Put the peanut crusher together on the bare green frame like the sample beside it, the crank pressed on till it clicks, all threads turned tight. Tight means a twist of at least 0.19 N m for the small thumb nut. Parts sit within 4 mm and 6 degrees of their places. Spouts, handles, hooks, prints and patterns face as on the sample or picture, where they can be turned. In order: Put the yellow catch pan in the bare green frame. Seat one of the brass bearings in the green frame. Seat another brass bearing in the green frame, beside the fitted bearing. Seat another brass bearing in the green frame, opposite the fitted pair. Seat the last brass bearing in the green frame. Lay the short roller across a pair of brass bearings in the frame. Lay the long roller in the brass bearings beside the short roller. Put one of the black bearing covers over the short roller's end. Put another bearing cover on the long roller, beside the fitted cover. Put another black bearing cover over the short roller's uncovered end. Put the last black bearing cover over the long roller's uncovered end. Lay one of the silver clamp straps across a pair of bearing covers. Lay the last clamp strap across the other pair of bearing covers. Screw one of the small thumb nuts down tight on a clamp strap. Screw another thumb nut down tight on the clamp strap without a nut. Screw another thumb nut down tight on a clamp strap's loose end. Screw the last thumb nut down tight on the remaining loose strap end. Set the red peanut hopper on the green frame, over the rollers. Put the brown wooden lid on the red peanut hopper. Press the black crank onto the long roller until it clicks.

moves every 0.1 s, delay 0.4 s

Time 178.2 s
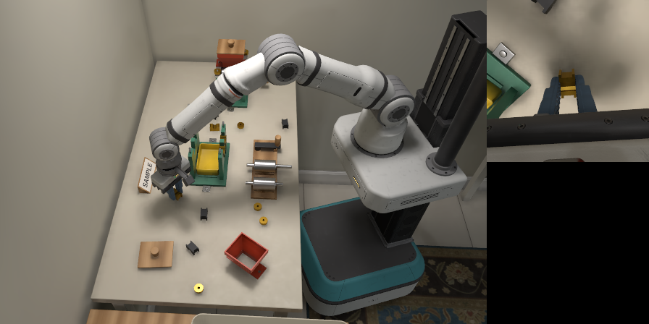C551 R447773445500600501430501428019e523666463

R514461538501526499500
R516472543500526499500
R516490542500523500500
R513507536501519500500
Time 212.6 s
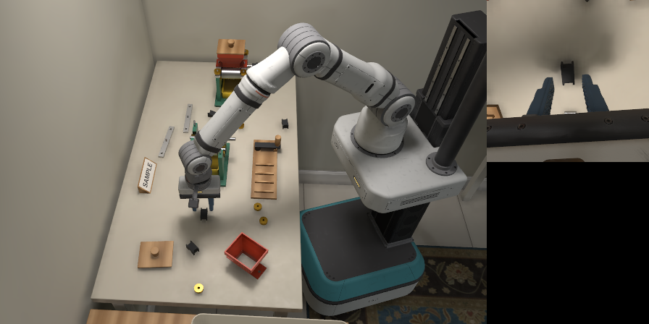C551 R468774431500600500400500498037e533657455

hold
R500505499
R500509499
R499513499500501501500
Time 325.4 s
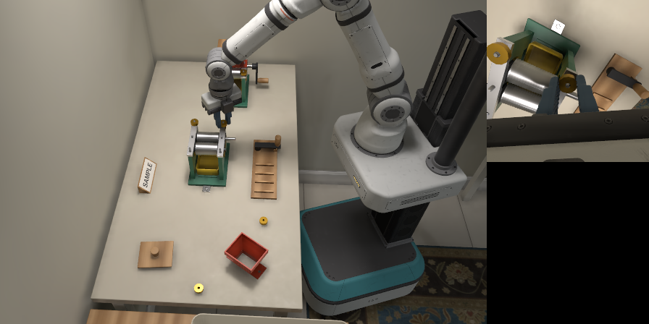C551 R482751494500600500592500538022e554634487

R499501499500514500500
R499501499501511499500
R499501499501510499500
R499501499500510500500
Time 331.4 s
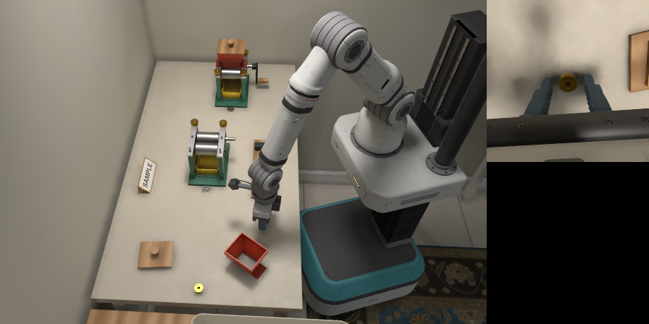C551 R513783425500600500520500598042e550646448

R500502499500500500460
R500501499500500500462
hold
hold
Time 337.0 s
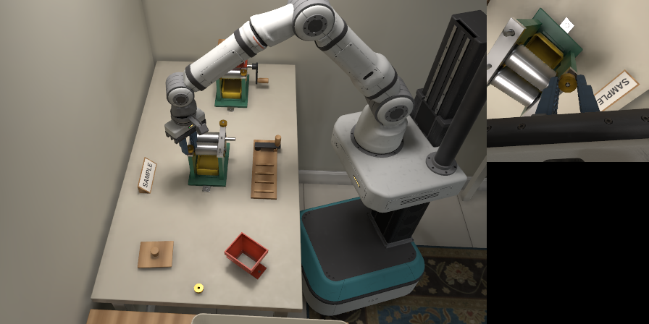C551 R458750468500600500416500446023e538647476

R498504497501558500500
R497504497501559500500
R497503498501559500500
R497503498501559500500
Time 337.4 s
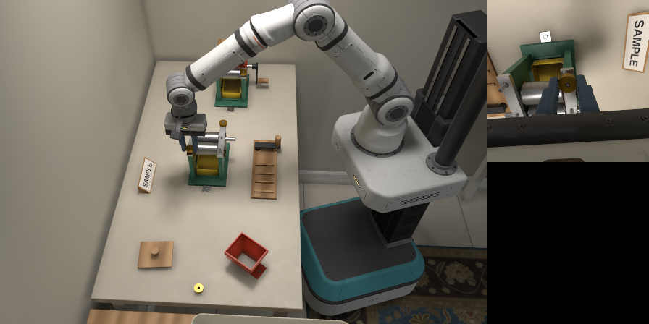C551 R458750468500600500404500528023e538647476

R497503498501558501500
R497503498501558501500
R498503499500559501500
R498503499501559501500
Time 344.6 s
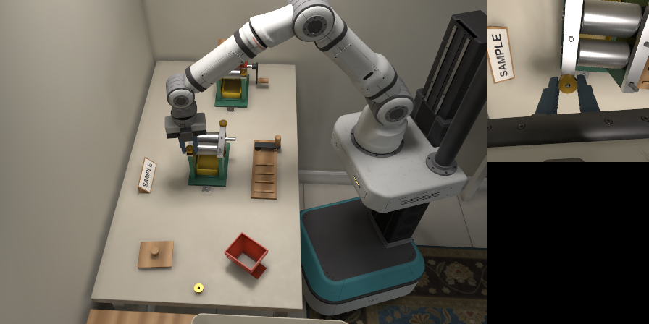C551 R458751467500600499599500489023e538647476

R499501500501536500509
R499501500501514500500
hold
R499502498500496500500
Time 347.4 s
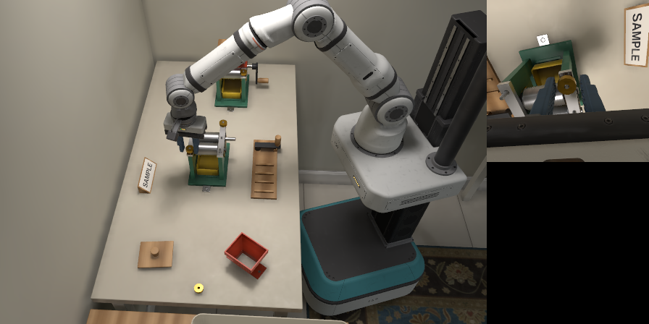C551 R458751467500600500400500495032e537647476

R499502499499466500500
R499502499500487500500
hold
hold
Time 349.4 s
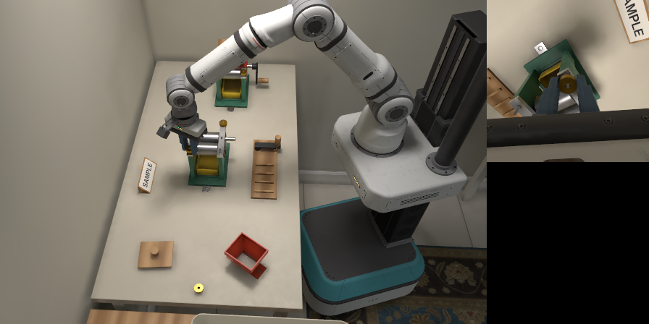C551 R458751467501600500425500566022e537647475

R497501499501555501500
R497501499501555501500
R497501499501555501500
R497501499501556500500
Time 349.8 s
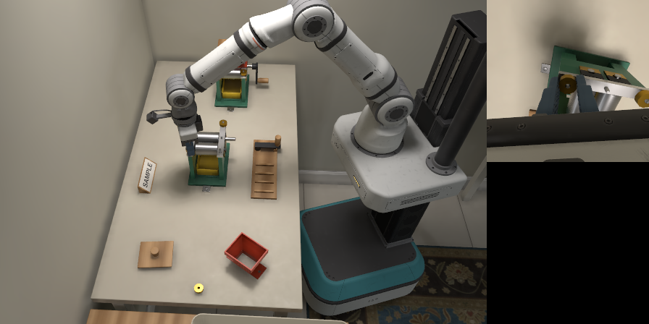C551 R458751467501600500495500600022e537647476

R497501499502556500500
R498501499502555500500
R498501499502555501500
R498501499501555500500
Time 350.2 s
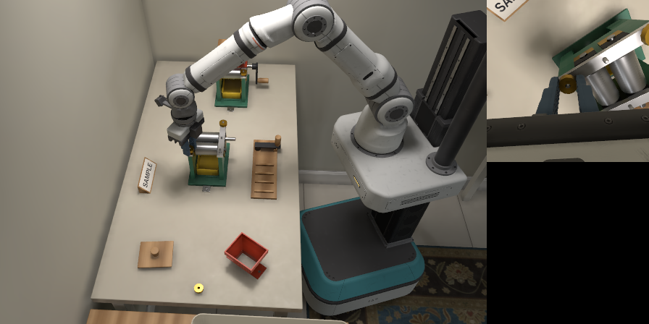C551 R458751467501600499569500573022e537647476

R498501499501555500500
R498501500501555500500
R498501500501555500500
R498501499502555500500
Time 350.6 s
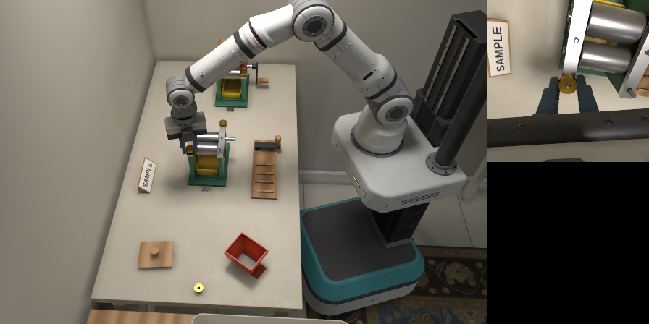C551 R458751467500600500600500501022e537647476

R498501499502552500510
R498501499501533500500
hold
R500502499500502500500
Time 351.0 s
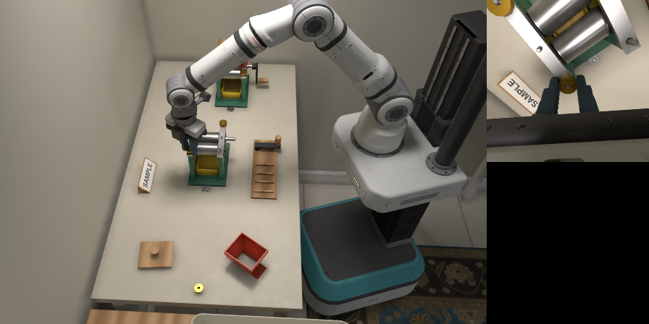C551 R458751467500600500570500429022e537647476

R500502499500497500500
R499502499500476500500
R499502499500454500500
R500502499500443500500
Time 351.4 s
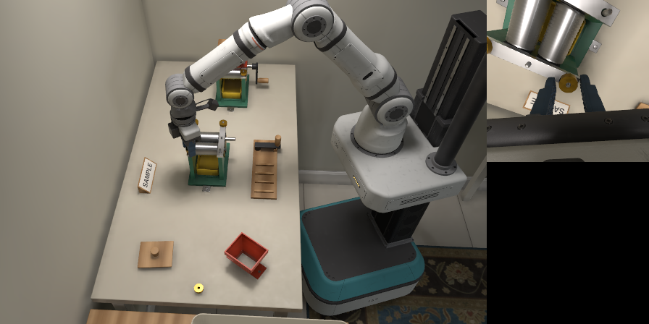C551 R458751467500600500546500411032e537647476

R500501499500441500500
R499501499500441499500
R499502498500441499500
R499502498499441500500
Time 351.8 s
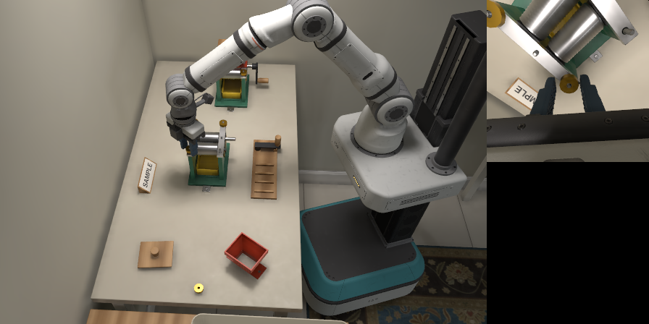C551 R458751467500600500586500449032e537647476

R500502499499441500500
R500501500500441500500
R499502499500441499500
R499502498500441499500
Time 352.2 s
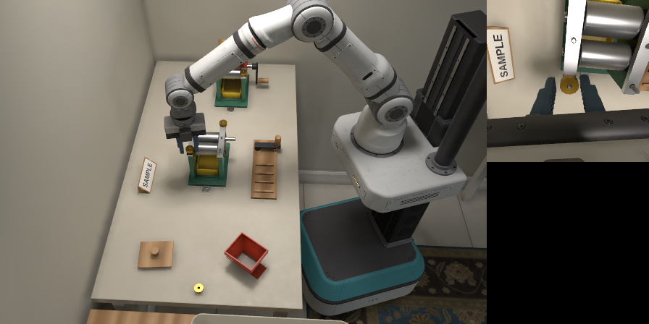C551 R458751467500600500594500534032e537647475

R499502498499441500500
R500501499499441500500
R500501499500441500500
R499502499500441500500
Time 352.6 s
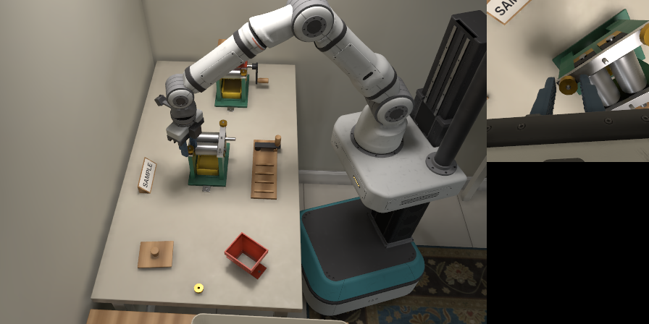C551 R458751467500600500535499594032e537647475

R499502498500441499500
R499502499500441499500
R499502499499441500500
R499502499499441500500
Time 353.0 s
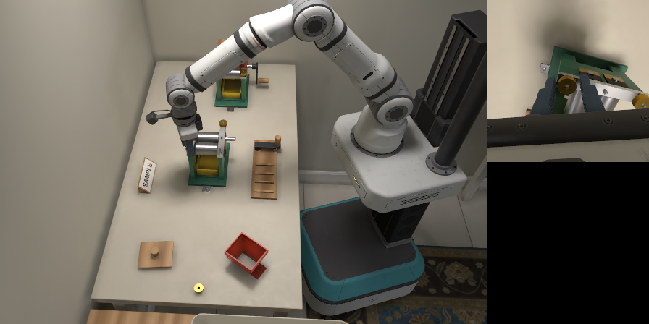C551 R458751467500600500450500587032e537647476

R500501499500441500500
R500501498500441500500
R500501498499441500500
R499502499499441500500
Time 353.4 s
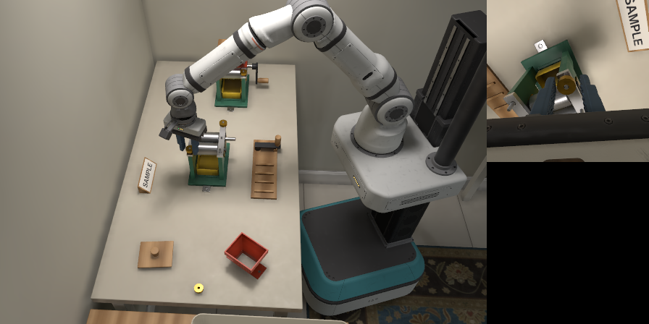C551 R458751467500600500402500518032e537647476

R499502499500445500468
R499502499500466500500
R500502498500487500500
hold
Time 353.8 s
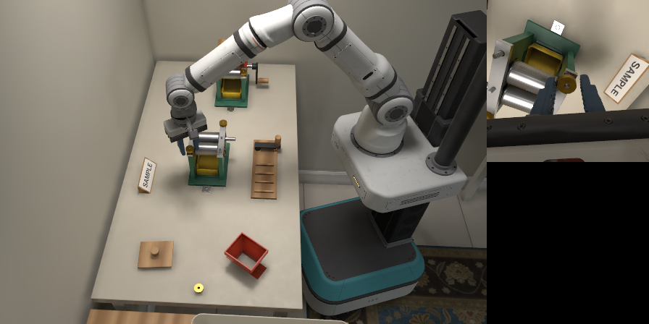C551 R458751467500600500423500436032e537647476

R499501498
hold
hold
hold
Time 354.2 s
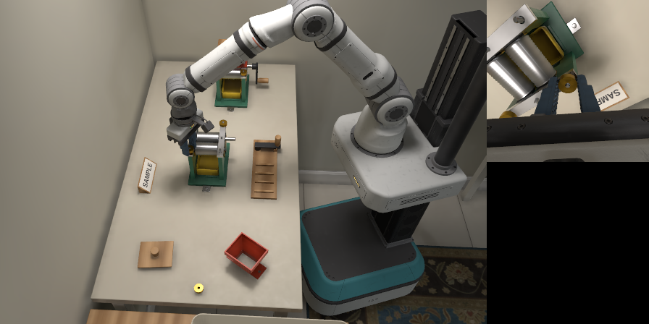C551 R458751467500600500447500415024e537647476

R499502498500524499500
R499502498501547500500
R499502498501556500500
R499502498501556500500
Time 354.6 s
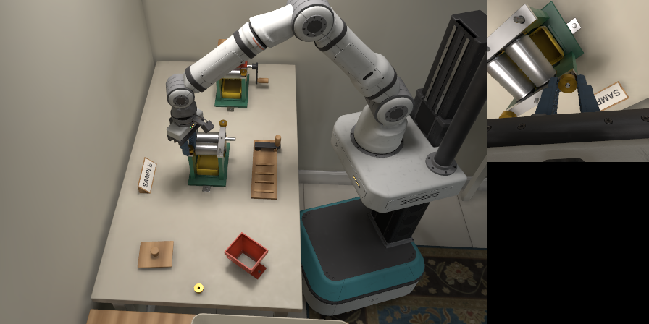C551 R458751467500600500447500415024e537647476

R498502498501557500500
R498502497501557500500
R498502497501557500500
R497502497501557500500
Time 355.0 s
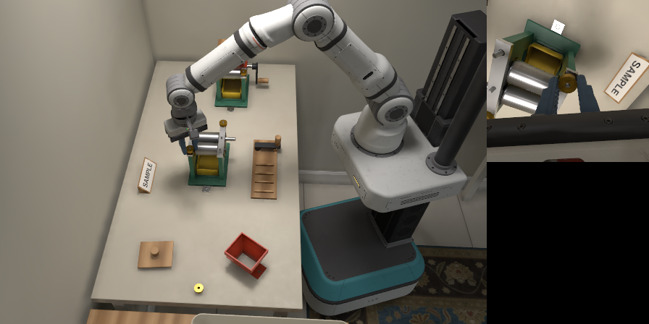C551 R458751468500600500401500483024e537647476

R497502497500557500500
R497502498500557500500
R497502498501557501500
R496502498501557501500
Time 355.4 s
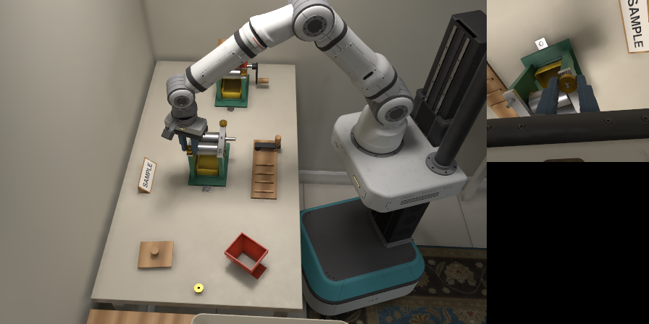C551 R458751468500600501415500553024e537647475

R496502498501557501500
R496502499501556501500
R496502499501546501500
R496501499501536500500
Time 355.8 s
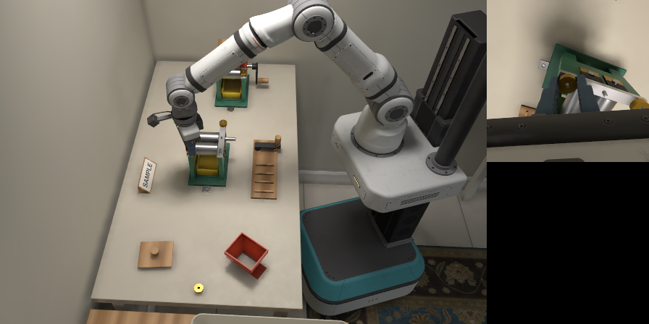C551 R459752467501600500482500598024e537647476

R497501500501531500500
R497501500502529501500
R497501500502522501500
R497501500501515500500
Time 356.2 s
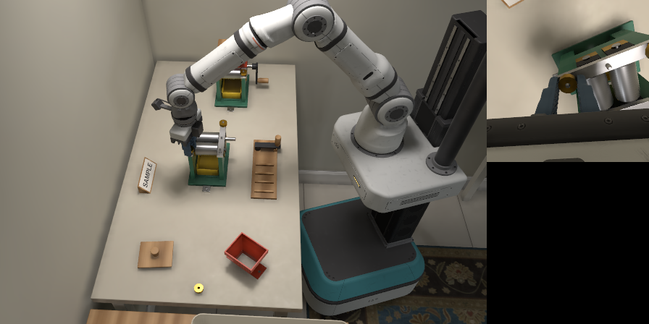C551 R459752467501600499547500589024e537647476

R497501500501512500500
R497501500501511500500
R497501500501510500500
R497501500501512500500
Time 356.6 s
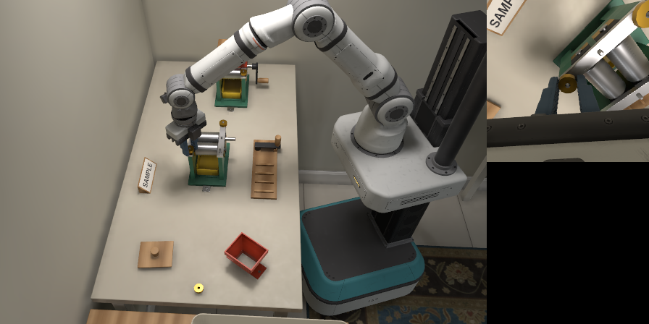C551 R459752467501600499573500568024e537647476

R497501500501519500500
R497501500501526500500
R497501500501529500500
R497501500502530500500
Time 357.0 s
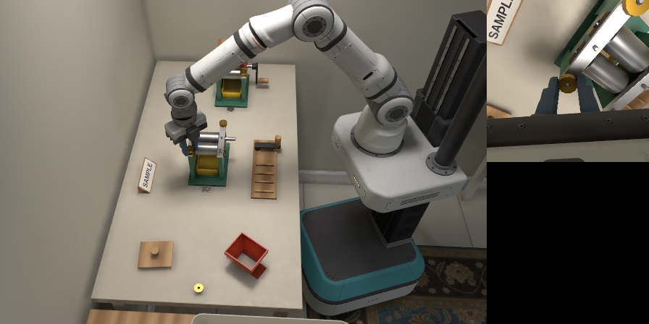C551 R458752467501600499581500558024e537647476

R497501500502530500500
R498501500501529500500
R498501500501522500500
R498501500501515500500
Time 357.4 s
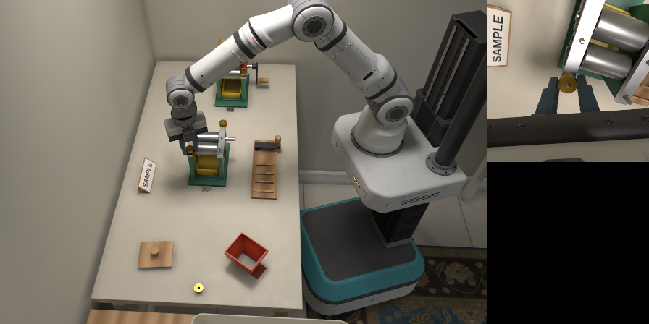C551 R458752467501600500598499518024e537647476

R498501500501512500500
R498501499500511501500
R498501499500511501500
R498501499500512500500
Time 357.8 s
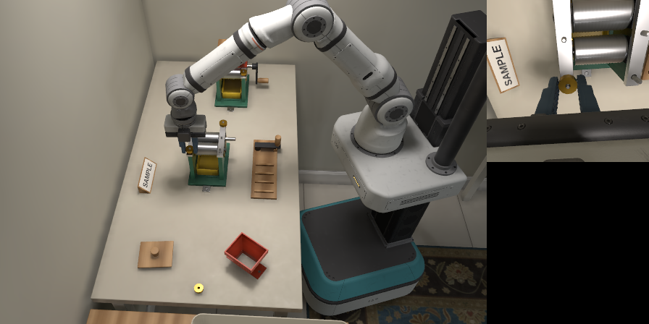C551 R458752467501600500600499493024e537647475

R498501498500518500500
R498501499501525500500
R498501499501528500500
R498501499500528500500
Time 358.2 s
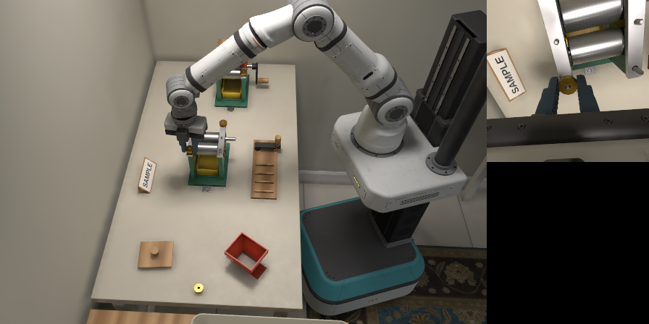C551 R458752467500600500597500477023e537647476

R498501499500523500500
R498501499500516500500
R499502499500493500500
hold
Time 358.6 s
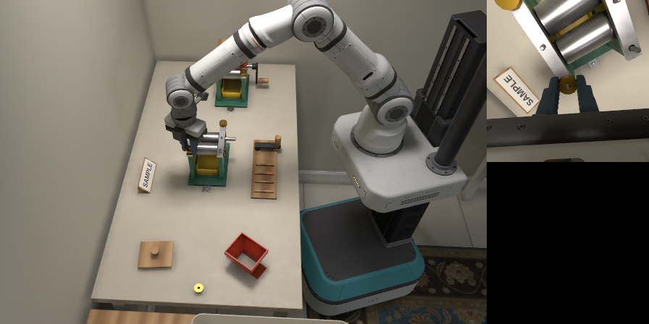C551 R458752467501600500583499444022e537647476

hold
hold
hold
R499502499500510500500
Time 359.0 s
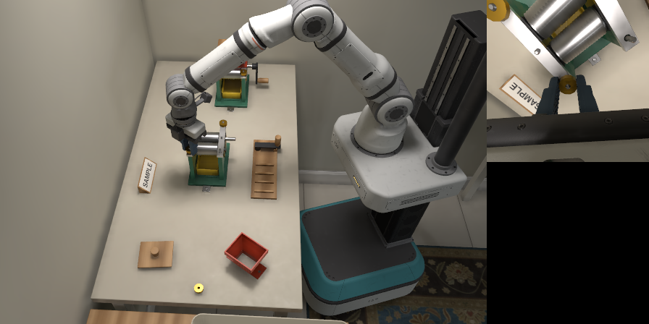C551 R458752467501600500582499443022e537647476

R499502499500520500500
R499502499501517500500
hold
hold
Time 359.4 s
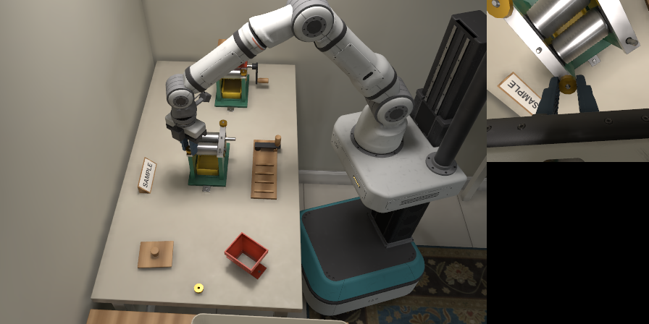C551 R458752467501600500579499439022e537647476

hold
R499502499500501500512
hold
hold
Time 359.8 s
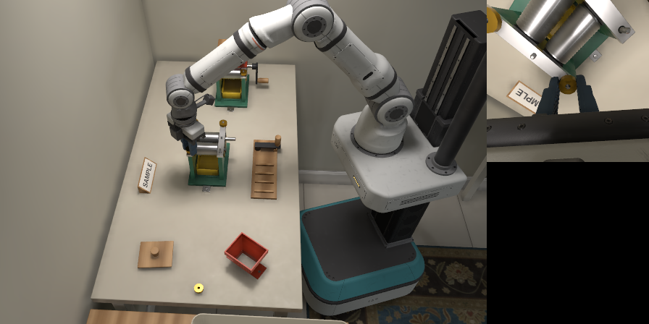C551 R458752467501600500570500429022e537647476

hold
hold
hold
R500498498500500500508
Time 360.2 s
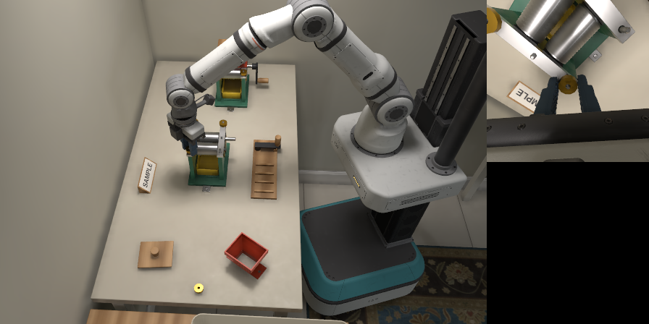C551 R458752467501600500570500428034e537647476

R500491498
R500485493500496500500
R501482484500488500500
R502485468500479500500
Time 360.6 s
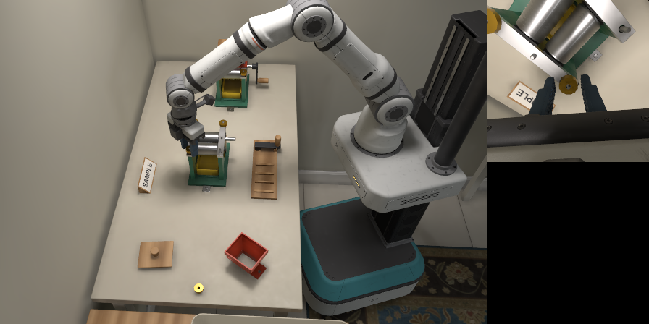C551 R458751467500600500569500428042e538647476

R504492452500471500500
R506499441500466499500
R506505437500464499500
R506509436500463500500
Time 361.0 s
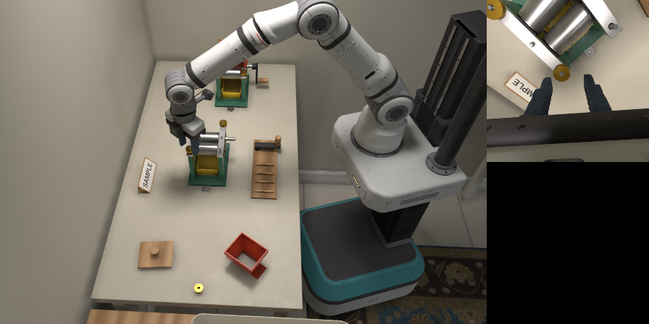C551 R459743458500600500584500445042e540645473

R506512436499463500500
R507515436499463500500
R506517437499463500500
R506519438499463500500
